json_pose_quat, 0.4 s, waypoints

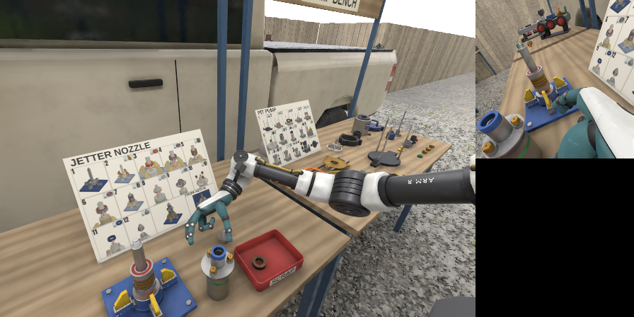R 513 -363 893, -14 82 -55, 99 17 0, 87, tips 15 -4 125, 24 98 125, 6 97 125, -10 40 66, -21 39 59. Base. Camera 437 82 1377, 3 -88 -47, -100 -5 5
{"arm": {"position": [0.513, -0.363, 0.893], "rotation": [0.362, -0.568, -0.673, -0.305], "gripper": 0.087, "thumb": [0.015, -0.004, 0.125], "index": [0.024, 0.098, 0.125], "middle": [0.006, 0.097, 0.125], "ring": [-0.010, 0.040, 0.066], "little": [-0.021, 0.039, 0.059]}, "base": [0.000, 0.000, 0.000]}

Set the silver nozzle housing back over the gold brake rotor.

{"arm": {"position": [0.497, -0.351, 0.883], "rotation": [0.385, -0.551, -0.669, -0.317], "thumb": [0.015, -0.003, 0.124], "middle": [0.006, 0.098, 0.125], "little": [-0.021, 0.040, 0.059]}}
